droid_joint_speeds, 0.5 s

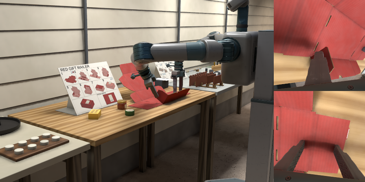R joints 96 42 -116 107 -92 68 -114, 574 -234 15, 0 0 -100, -2 -100 0, 77. L joints 91 50 -110 110 -67 46 -104, 538 139 60, -7 -57 -82, 53 -71 45, 0. Torso joints 687. Base. Camera -547 1949 534, 55 -81 -21, -82 -57 0

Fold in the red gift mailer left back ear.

[0.00, 0.00, 0.00, 0.00, 0.00, 0.00, 0.00, 0.40, 0.00, 0.00, 0.01, 0.00, 0.00, 0.00, 0.00, 1.00, 0.000, 0.000, 0.000, 0.000]
